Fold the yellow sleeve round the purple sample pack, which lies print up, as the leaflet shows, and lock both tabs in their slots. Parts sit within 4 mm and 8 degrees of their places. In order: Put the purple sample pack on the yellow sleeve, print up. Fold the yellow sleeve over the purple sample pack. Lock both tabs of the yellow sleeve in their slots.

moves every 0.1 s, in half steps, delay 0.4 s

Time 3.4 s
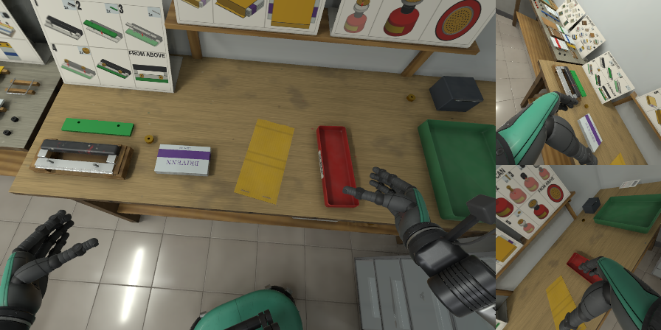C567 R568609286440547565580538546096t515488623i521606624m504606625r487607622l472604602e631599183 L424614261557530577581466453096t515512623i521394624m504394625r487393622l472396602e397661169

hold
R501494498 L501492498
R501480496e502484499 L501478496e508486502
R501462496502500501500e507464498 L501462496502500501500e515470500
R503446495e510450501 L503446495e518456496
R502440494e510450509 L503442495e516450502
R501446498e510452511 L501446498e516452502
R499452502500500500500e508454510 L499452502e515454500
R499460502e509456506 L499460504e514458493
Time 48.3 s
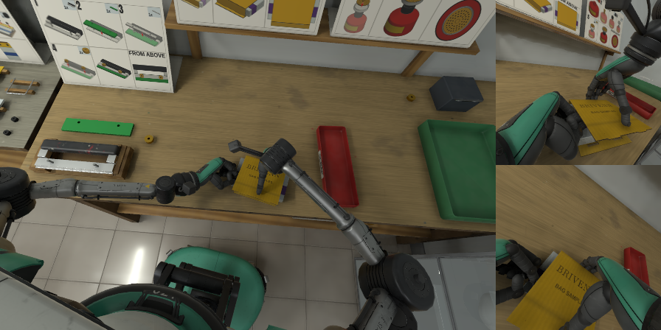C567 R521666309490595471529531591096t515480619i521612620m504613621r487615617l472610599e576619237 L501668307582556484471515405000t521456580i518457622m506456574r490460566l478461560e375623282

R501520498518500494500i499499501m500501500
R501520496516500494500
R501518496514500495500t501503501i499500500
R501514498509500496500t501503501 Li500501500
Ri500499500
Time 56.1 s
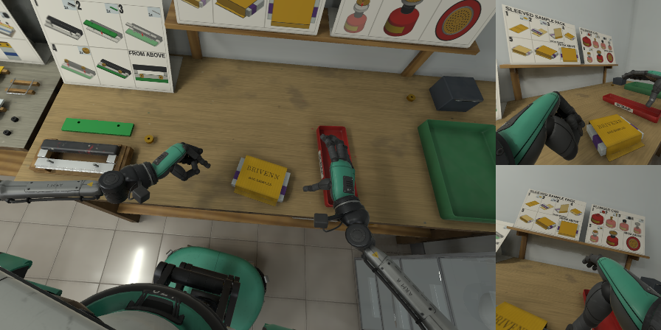C567 R554641309465570562527444578096t515473614i521621614m504621616r487622612l472617593e591589188 L479644307575566502470537412000t521456580i518452625m506456574r490460566l478461560e354603271

hold
hold
hold
hold
hold
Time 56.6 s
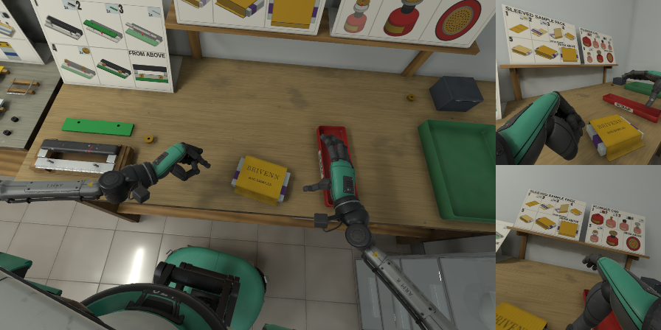C567 R554641309465570562527444578096t515473614i521621614m504621616r487622612l472617593e591589188 L479644307575566502470537412000t521456580i518452625m506456574r490460566l478461560e354603271

done
